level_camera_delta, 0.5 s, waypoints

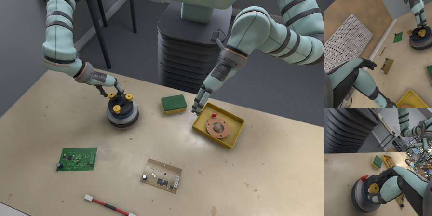R -171 491 396, 0 100 0, 100 -1 2, 30, tips 13 18 105, 18 60 105, 3 61 106. L 133 400 310, 0 100 -1, 63 1 77, 81, tips 13 16 100, 18 -95 101, 3 -95 102. Base. Camera 1353, 1 82 57, 100 -2 0

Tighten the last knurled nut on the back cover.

R500500500500468501501t500500500i500500500m500500500 L501500500500501500499t500500500i500499499m500501501 B500500500
